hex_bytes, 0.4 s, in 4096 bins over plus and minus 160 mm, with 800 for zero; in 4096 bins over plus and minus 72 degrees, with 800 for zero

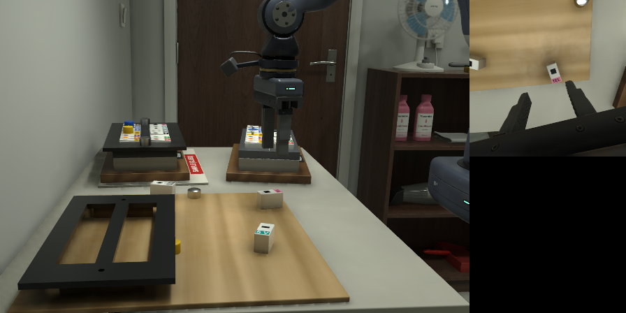R 75 179 843, 0 100 0, -31 0 95, 56. Base. Camera 308, 1 23 97, 100 -2 0

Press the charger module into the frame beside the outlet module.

A503048467FA7F6A5B7E3800800800
